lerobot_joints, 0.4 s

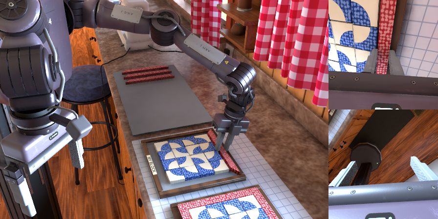R joints -22 140 24 102 -71 42 130, 468 -337 360, 0 0 -100, 0 -100 0, 110. L joints 82 19 -122 33 -71 36 60, 586 276 38, -18 -16 -97, 72 64 -24, 22. Torso joints 908. Base. Camera 826 -625 762, -39 76 -53, 90 44 -2
{"right_j1.pos": -21.7, "right_j2.pos": 139.8, "right_j3.pos": 24.5, "right_j4.pos": 102.0, "right_j5.pos": -71.4, "right_j6.pos": 42.5, "right_j7.pos": 129.9, "right_grip.pos": 100, "left_j1.pos": 82.5, "left_j2.pos": 19.4, "left_j3.pos": -121.9, "left_j4.pos": 33.3, "left_j5.pos": -70.8, "left_j6.pos": 36.0, "left_j7.pos": 59.5, "left_grip.pos": 20, "t1.pos": 907.7, "forward.pos": 0.0, "left.pos": 0.0, "turn_left.pos": 0.0}

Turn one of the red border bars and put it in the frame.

{"right_j1.pos": -22.1, "right_j2.pos": 140.1, "right_j3.pos": 24.6, "right_j4.pos": 101.6, "right_j5.pos": -71.3, "right_j6.pos": 42.6, "right_j7.pos": 129.9, "right_grip.pos": 100, "left_j1.pos": 82.1, "left_j2.pos": 18.7, "left_j3.pos": -122.6, "left_j4.pos": 32.0, "left_j5.pos": -70.6, "left_j6.pos": 36.9, "left_j7.pos": 59.3, "left_grip.pos": 37, "t1.pos": 907.5, "forward.pos": -0.1, "left.pos": 0.1, "turn_left.pos": 0.0}
